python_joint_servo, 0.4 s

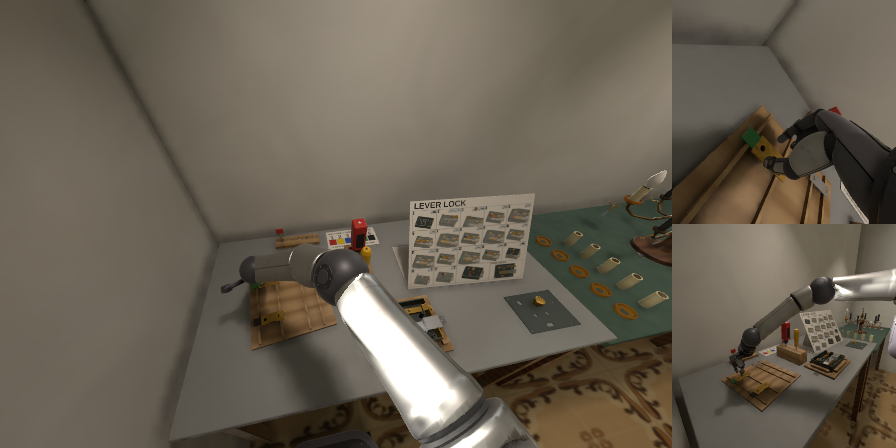R joints 95 -17 39 53 84 37 -98, 591 153 868, 0 0 -100, 99 12 0, 15, tips 13 21 105, 13 59 105, 6 37 62, -8 34 56. Torso joints 831. Base. Camera 134 -14 1509, 72 -13 -68, -17 -98 0
arm.servo_j([1.651, -0.297, 0.678, 0.930, 1.464, 0.644, -1.710])
arm.gripper.move(0.015)
arm.move_thumb(0.013, 0.021, 0.105)
arm.move_index(0.013, 0.059, 0.105)
arm.move_middle(0.006, 0.037, 0.062)
arm.move_ring(-0.008, 0.034, 0.056)
torso.move(0.831)
base.move(0.000, 0.000, 0.000)

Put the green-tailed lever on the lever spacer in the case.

arm.servo_j([1.639, -0.281, 0.715, 0.929, 1.421, 0.664, -1.711])
arm.move_thumb(0.013, 0.020, 0.105)
arm.move_index(0.012, 0.058, 0.105)
arm.move_middle(0.005, 0.037, 0.061)
arm.move_ring(-0.008, 0.033, 0.055)
torso.move(0.827)
